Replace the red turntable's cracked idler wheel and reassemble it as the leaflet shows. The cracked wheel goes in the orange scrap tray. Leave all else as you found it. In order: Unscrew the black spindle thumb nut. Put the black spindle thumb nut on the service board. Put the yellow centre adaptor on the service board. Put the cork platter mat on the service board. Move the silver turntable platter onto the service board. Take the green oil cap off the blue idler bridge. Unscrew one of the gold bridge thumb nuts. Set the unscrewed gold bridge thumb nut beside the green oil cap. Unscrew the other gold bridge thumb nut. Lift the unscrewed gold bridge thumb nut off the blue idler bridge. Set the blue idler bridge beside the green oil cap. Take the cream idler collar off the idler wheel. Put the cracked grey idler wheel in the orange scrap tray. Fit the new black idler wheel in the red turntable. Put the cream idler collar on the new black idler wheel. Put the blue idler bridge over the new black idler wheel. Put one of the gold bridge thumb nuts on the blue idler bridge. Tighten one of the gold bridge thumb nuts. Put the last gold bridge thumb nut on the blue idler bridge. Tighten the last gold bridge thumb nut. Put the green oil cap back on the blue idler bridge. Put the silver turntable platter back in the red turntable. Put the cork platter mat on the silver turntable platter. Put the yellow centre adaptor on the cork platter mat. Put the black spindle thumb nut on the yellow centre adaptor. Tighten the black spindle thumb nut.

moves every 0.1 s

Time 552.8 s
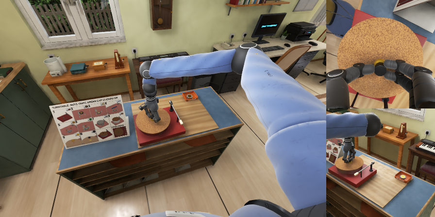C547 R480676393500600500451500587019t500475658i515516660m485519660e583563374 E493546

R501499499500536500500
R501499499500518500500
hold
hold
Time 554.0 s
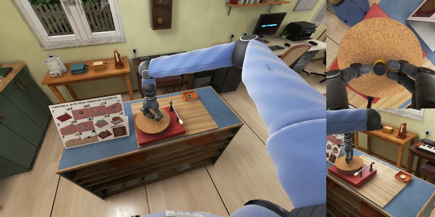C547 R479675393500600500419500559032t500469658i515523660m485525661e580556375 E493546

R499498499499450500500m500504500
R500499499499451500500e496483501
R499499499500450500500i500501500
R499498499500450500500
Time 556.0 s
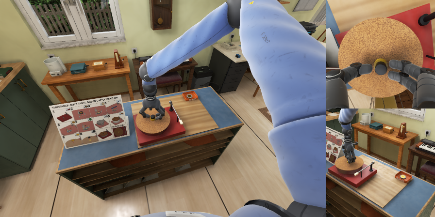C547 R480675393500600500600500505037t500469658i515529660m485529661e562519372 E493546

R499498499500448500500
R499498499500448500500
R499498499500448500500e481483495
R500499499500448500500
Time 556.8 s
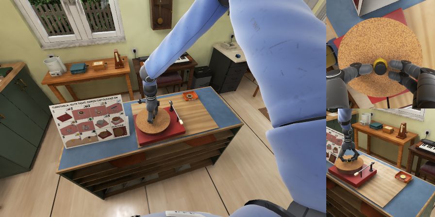C547 R481675393500600500513500599037t500469658i515529660m485529661e547504368 E493546

hold
hold
R499499499t500502501i500498500m500498500
R499500499t500505501i500495500m500494500e504508503
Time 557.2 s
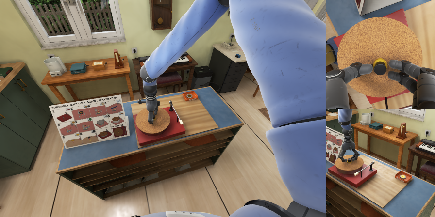C547 R480675393500600500512500599035t500470659i515528660m485528661e547504367 E493546

Rt500505500i500495500e504508503
R499500499500501500500t500504500i500495500m500494500
R499499499500502500500t500498500i500495500m500494500
R499499499500507500500i500495500m500494500
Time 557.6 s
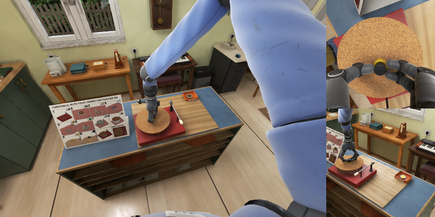C547 R480675394499600500514500599026t500472659i515522660m485521661e548505368 E493546

R499499499500523500500i500495500m500494500
R499499498500541500500i500495500m500494500
R500500498500550500500i500495500m500499499
R499499498500551500500i500495500
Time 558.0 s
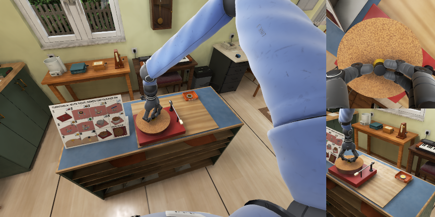C547 R480675394499600500560500580023t500471659i515516660m485518661e555510370 E493546

R499499498500552500500t500504499i500500499m500497498
R498499497500553499500t500507498i500498498m500495498e514521506
R498499497500552499500t500509497i500497497m500492497
R498499497501551500500t500508497i500494497m500491496
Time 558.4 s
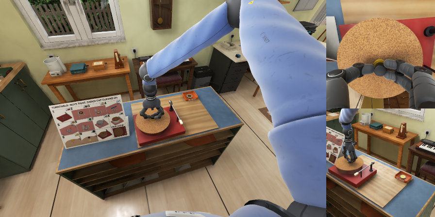C547 R480676393500600500600500508020t500475658i515516660m485519661e562519372 E493546

R498499497501552500500e515524505
R498499498500553500500
R497499498500552500500e511520503
R497499498501551500500t500506497
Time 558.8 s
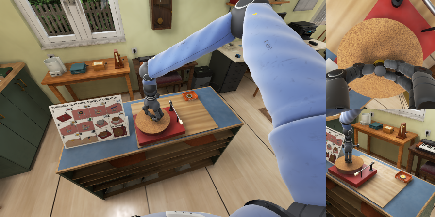C547 R480675393500600500578500437020t500475658i515516660m485518661e568527374 E493546

R496499498501552500500
R496499498501552500500
R496499499500552500500e510520502
R496499499500552501500e507520502
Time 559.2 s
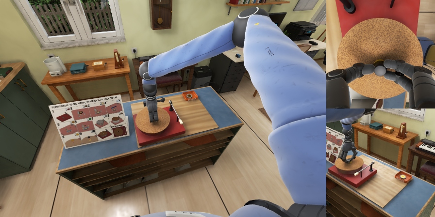C547 R480675393500600499512499401020t500475658i515516660m485518661e572535375 E493546

R496499500501552500500e507521502
R496499500501551500500e508519501
R496499500501550500500e506518500
R496499500501550500500e505519501
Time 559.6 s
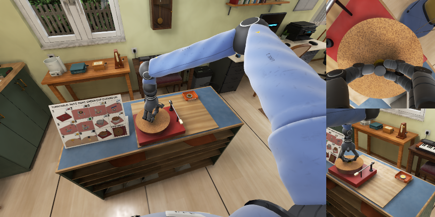C547 R480674393500600499442499419020t500475658i515516660m485518661e576542375 E493546

R497499501501550500500e505519500
R497499501501550500500
R497499501501550500500
R498499501500550500500e502516500
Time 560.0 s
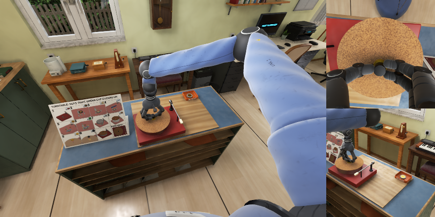C547 R480674393499600500402499479020t500474658i515516660m485518660e579549375 E493546

R498499501500550500500
R498499501500549499500
R499499500500549499500e503516499
R499499500501549500500
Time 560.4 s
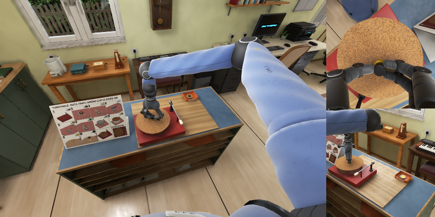C547 R480675393500600500412500548020t500474658i515515660m485517661e580556375 E493546

R499499499501550500500e503515499
R499499499500551500500
R499499499500549500500e502513499
R499499498500536500500
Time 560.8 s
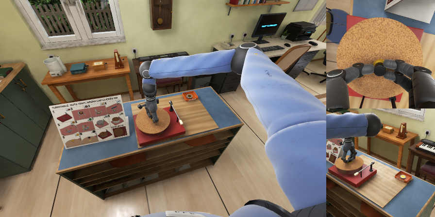C547 R480676393500600500459500591020t500474658i515515660m485518661e582563374 E493546

R499499498500517500500
hold
hold
R499499498500498499500t500505498i500497498m500494498e496496501
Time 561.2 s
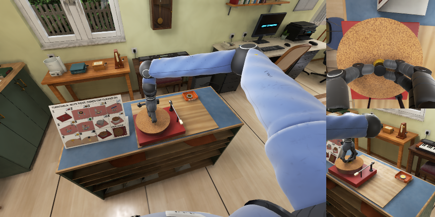C547 R480676393500600500474500596020t500474658i515516660m485518661e582563374 E493546

R499498498500496499500t500502499i500499499m500498499e497490501
R499498498500487500500t500499500i500501500m500501500e498489501
R499497498500476500500t500497500i500502500m500502500
R499497498500464500500t500496500i500503500m500503500
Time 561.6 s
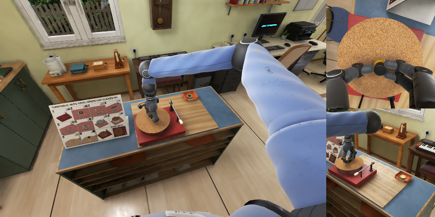C547 R480675393500600500451500587024t500472658i515517660m485520661e581559375 E493546

R499499499500456500500t500496500i500505500m500505500e497489501
R499499499500451500500t500495500i500511500m500511499
R499498499500450500500t500499500m500509499
R500499498499451499500m500505499e495487501
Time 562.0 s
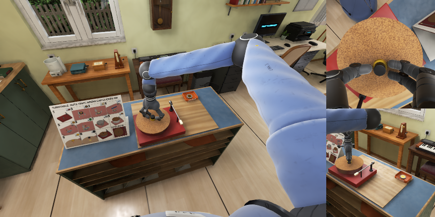C547 R480676393500600500406500534037t500468658i515527660m485529660e580554375 E493546

R499498499500451499500
R499498499500450500500e495485500
R499498499500450500500
R500498499499451500500e496485500
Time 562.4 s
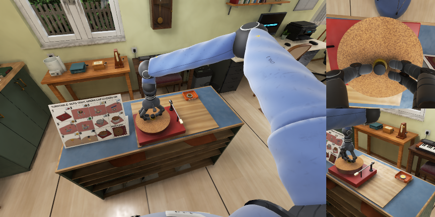C547 R480674393500600500407500462037t500469658i515529660m485529660e578546375 E493546

R500498500500450500500
R499499499500450500500
R499500498500448500500e491486500
R499498499500449500500
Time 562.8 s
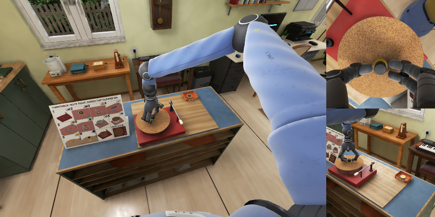C547 R480676393500600500457500409037t500469658i515529660m485529660e575541375 E493546

R499498499500448500500e490482499
R500499499500449500500
R500498499500448500500
R500498499500448500500e489481498
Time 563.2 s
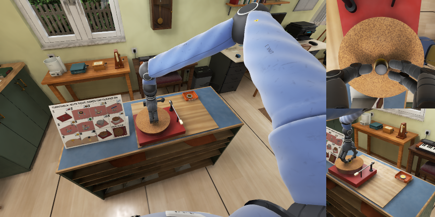C547 R480675393500600500531500405037t500469658i515529660m485529660e571532374 E493546

R499498498500448500500
R499498499500449500500
R499499499500449500500
R499499499500449500500e485482497
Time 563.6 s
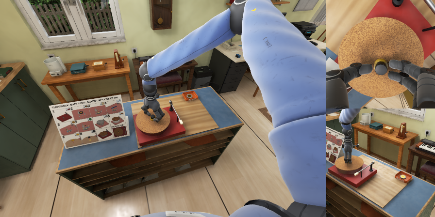C547 R480675393500600500588500452037t500469658i515529660m485529660e566524373 E493546

R499498499500448500500
R499497500500448500500
R500498499500449500500
R500499499500449500500e482482495
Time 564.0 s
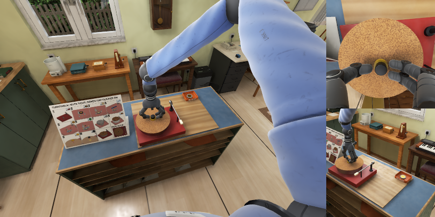C547 R480675393500600500597500526037t500469658i515529660m485529660e560516372 E493546

R500499499500448500500
R499498498500448500500
R499498499500449500500
R500499499500448500500e478484494
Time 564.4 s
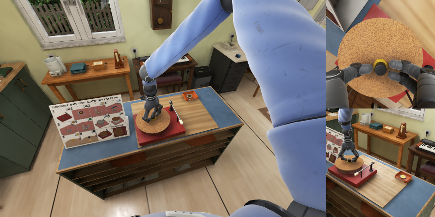C547 R480675393500600500552500585037t500469658i515529660m485529660e552507369 E493546

R500498499500448500500
R499498499500463500500
R499499499500485500500
hold
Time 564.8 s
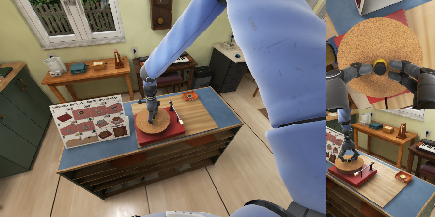C547 R481675394500600500512500599037t500469658i515529660m485529660e545502367 E493546

hold
Rt500507500i500495500m500495500e503507503
R499500498e506510504
Rt500506500i500495500m500495500e506510504
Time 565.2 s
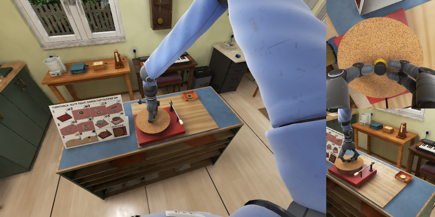C547 R480676393500600499512501599028t500475658i515525660m485525660e546503367 E493546

Rt500498500i500495500m500495500
R499499500500502500500i500495500m500495500
R499500499500507500500i500495500m500495500
R499500499500524500500i500495500m500495500
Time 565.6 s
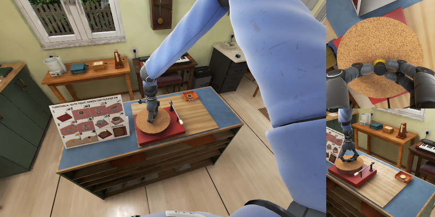C547 R481676393500600500521501598025t500472658i515519660m485520660e548505368 E493546

R499499498501543500500i500495500m500495500
R500499498500551500500i500495500m500500501
R499499498500552500500t500503500i500499500m500499500e517520507
R499499498500552500500t500506498i500498498m500497498
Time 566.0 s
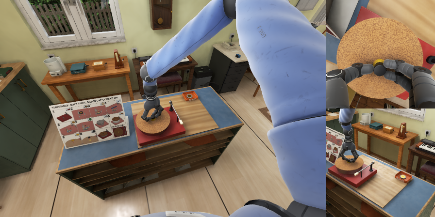C547 R480676393499600500581501559022t500473659i515516661m485519661e556512370 E493546

R498499497500552499500t500508497i500496497m500495497
R499499497500552499500t500508497i500495497m500493497
R498499498501552500500m500493497e514522505
R498499498501551500500t500506498i500494497
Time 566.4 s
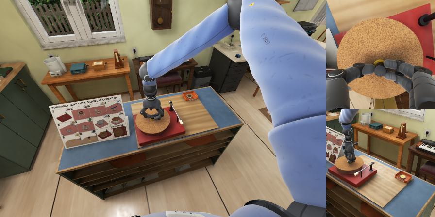C547 R480676393500600500600500496019t500476658i515516660m485519660e563520372 E493546

R498499498500551500500
R498499498500552500500e513523504
R497499498501552500500
R497499498501551500500
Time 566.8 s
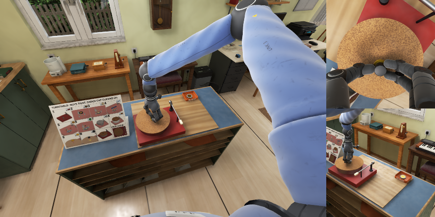C547 R480676393500600500563500422020t500476658i515517660m485519661e569529374 E493546

R497499498501552500500e510520502
R497499499500552500500
R496499499500551500500
R496499499501552500500e509521502
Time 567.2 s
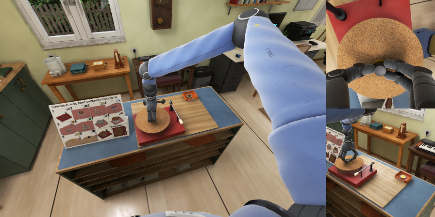C547 R480675393500600499492499400020t500476658i515517660m485519661e573536375 E493546

R496499499501552500500e507520502
R496499500501552500500e507518501
R496500500501551500500e506518501
R497499500501551500500e506519500
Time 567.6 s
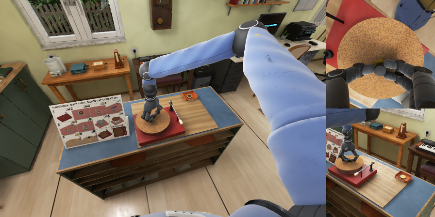C547 R480677393500600500426500433020t500475659i515516660m485519661e576545375 E493546

R497499501500550500500
R497499500500549500500
R497499501501549500500
R498499500501549500500
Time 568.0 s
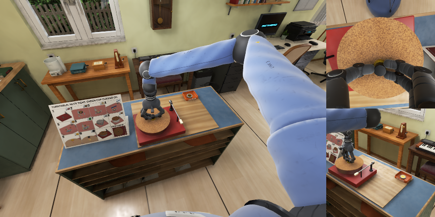C547 R480675393500600500400500499019t500475658i515516660m485518660e579551375 E493546

R498499500500549500500
R498499500500550500500e501510500
R498499500500550499500
R498500500500549499500
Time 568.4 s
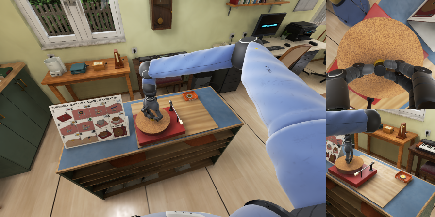C547 R480676393500600499425500566019t500475659i515516660m485518660e580557375 E493546

R499500499501550500500e503515499
R499499499501548500500
R499499499500533500500
R499499498500514500500
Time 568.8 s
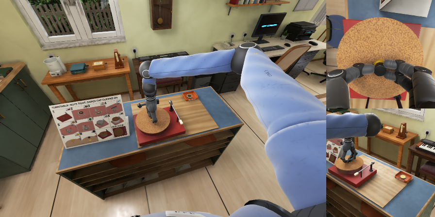C547 R480676393500600500470500595019t500475659i515516660m485518661e582563374 E493546

Rt500506497i500496498m500494497
hold
Rm500494497
R498499499500499500500t500502499i500498499m500497499e497495501
R499499499500497500500t500499500i500501500m500501500e497492501
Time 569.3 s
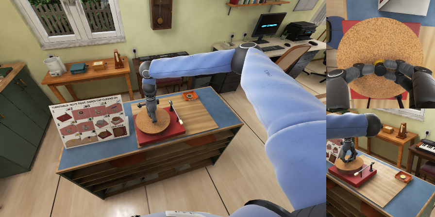C547 R480676393500600500472500596020t500475658i515516660m485519661e582562374 E493546

R499498499500489500500t500498500i500502500m500502500e498489501
R499498499500479500500t500497500i500504500m500503500
R499498499500467500500t500496500i500504500m500504500
R499497499500457500500t500493500i500511500m500510500
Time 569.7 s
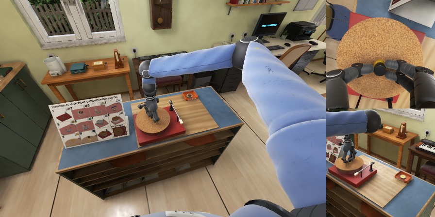C547 R480675393500600500452500588025t500472658i515519660m485521661e581557375 E493546

R500499498499452499500t500497500m500508499
R499498499500450499500e493485501
R499498499500450500500t500502500
R499498499500451500500e496484500
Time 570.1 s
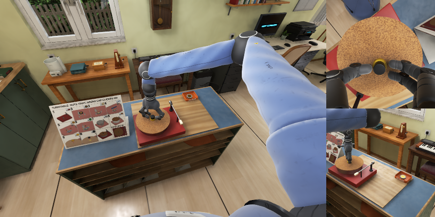C547 R480676393500600500404500527038t500469658i515529660m485529660e579552375 E493546

R500500498499451500500
R500497499500450500500e495485500
R499497500500449500500
R499500499500449500500e493484500
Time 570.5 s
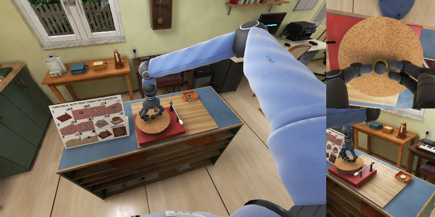C547 R480675393500600500410500455037t500470658i515529660m485530660e577545375 E493546

R499501498500449500500
R499497499500449500500
R500497499500449499500e491484500
R500498499500449499500
